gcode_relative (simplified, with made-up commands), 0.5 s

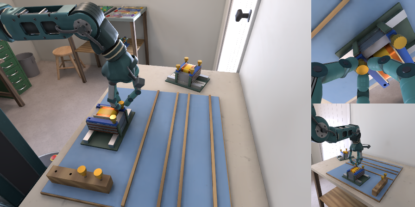R 533 102 103, -13 -6 -99, -91 -39 14, 17, tips 0 -17 153, 14 8 152, -15 9 152. Base. Camera 757 -287 455, -21 74 -64, 97 25 -3

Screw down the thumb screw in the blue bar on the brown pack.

G91 G1 X0.9 Y0.6 Z-0.5 A0.0 B0.1 C1.4 S27.6
M100 (thumb) 0.0 -6.2 -0.4
M100 (index) 5.0 2.7 -0.1
M100 (middle) -5.7 2.6 0.1
